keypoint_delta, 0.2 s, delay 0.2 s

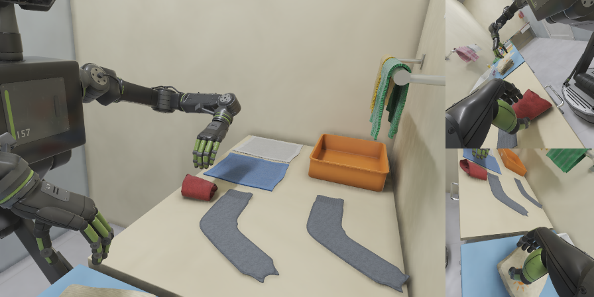R -222 349 431, 1 100 0, 93 -1 37, 48, tips 15 15 124, 21 78 126, 4 78 125, -13 79 121, -27 81 109. L -42 387 931, -10 97 -24, 40 26 88, 43, tips 15 -18 125, 21 -77 126, 4 -76 126, -13 -77 122, -28 -78 109. Base. Camera 1293, 2 34 94, 100 -5 0

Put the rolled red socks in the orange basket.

R500500500496500498504500502t500500500i500500500m500500500r500500500l500500500 L498491490527511559483497464t500527499i500473499m500472499r501473499l500476494 B500500500
